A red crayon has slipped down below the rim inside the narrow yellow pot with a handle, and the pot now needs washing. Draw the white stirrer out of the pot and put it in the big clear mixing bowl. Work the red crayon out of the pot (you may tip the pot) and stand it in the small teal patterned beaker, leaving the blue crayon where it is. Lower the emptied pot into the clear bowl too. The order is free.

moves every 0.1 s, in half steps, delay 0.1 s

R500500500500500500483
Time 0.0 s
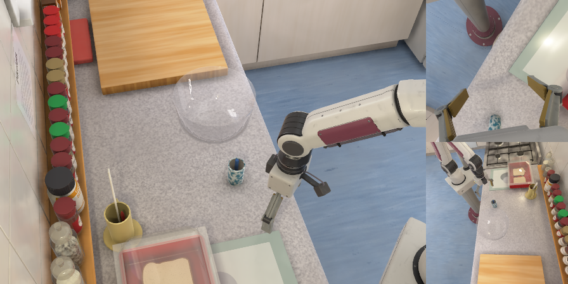C551 R546766411500600500448500414144

R486492500499500506500
R466478500496498515460
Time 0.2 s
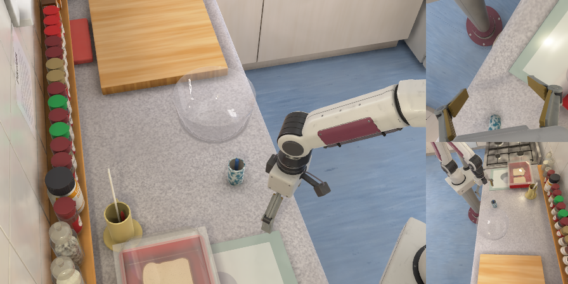C551 R546766411500600500448500414144

R437460499493496525500
R415446497492492533460
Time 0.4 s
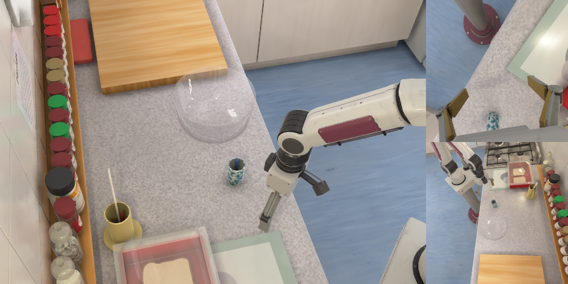C551 R543764411496600499449497414141

R395440496490490539460
R383436495491488543464
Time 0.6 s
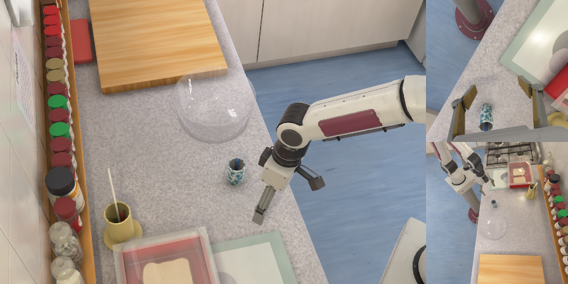C551 R534758411484599495452488413092

R377436496493488543500
R375438498495488545484
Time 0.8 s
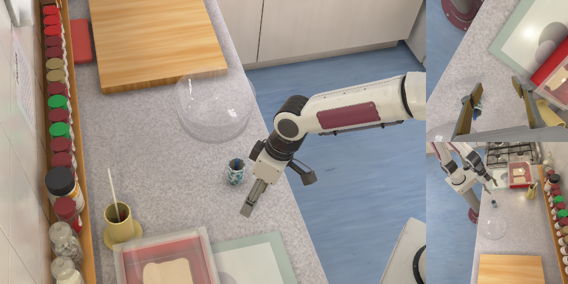C551 R526755410475597493456482412071

R373440496495488543500
R371444496497488543495
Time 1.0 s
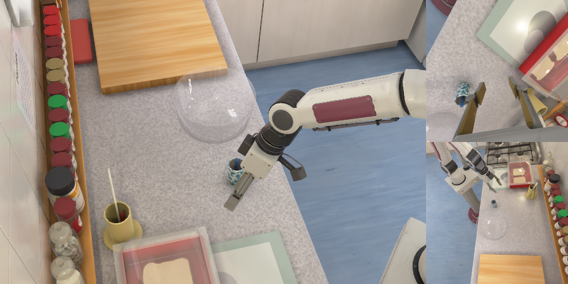C551 R513748410461592490463474411062

R369446497499488542500
R369448497501488540500
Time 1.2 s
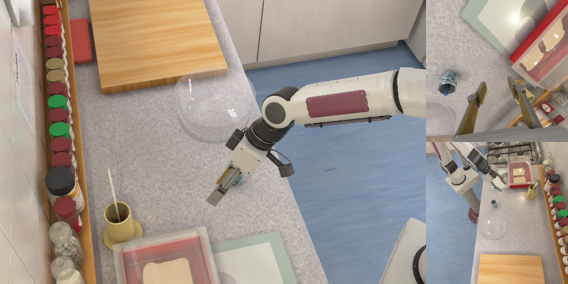C551 R505745410454588488468471410057

R369450497502488540497
R367452497504488540496
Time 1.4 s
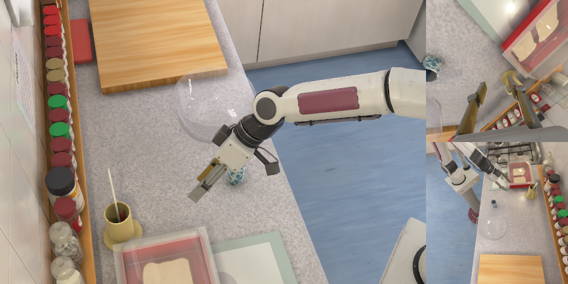C551 R492739409443581486476467409054

R369454497504490538500
R373456496506492536500
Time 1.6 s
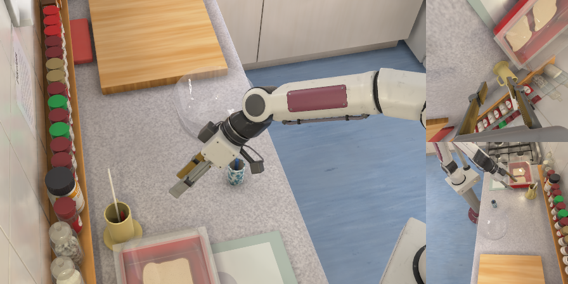C551 R481736409435575485483466407053

R385460495506494534500
R401466495505496530500
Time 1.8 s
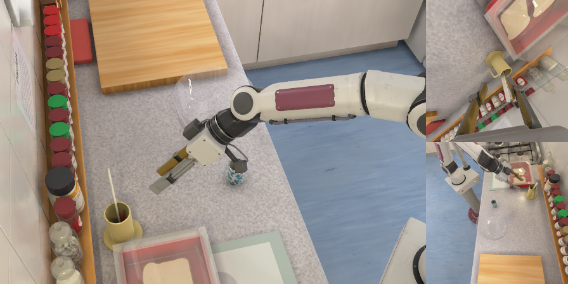C551 R473733409430570485487466407053

R429476498504498522500
R458486499
